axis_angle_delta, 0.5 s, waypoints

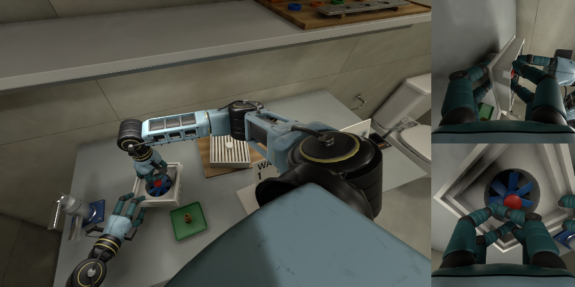R 473 -122 71, -1 -1 -100, -16 99 -1, 0, tips 19 -12 131, 19 -4 125, -19 12 133, -19 5 124. L 436 -27 68, 54 -77 -35, 20 -29 94, 26, tips 19 21 128, 19 -22 131, -19 -22 131, -19 14 129. Base. Head -46 52. Camera 104 -55 645, 43 -44 -79, -72 -70 0

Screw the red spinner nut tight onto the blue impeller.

right position: 0.1 -0.1 1.7; rotation: 0.25 -0.57 -0.78 0.9; gripper: 4.5; thumb: 0.0 -1.6 0.1; index: 0.0 3.8 0.6; middle: 0.0 1.5 -0.1; ring: 0.0 -3.2 0.6
left position: 0.1 -0.6 0.0; rotation: -0.59 0.59 -0.55 0.7; gripper: 1.1; thumb: 0.0 -2.9 -1.4; index: 0.0 4.5 -3.1; middle: 0.0 4.5 -3.0; ring: 0.0 -3.6 -2.6
base: 0.0 0.0 0.0
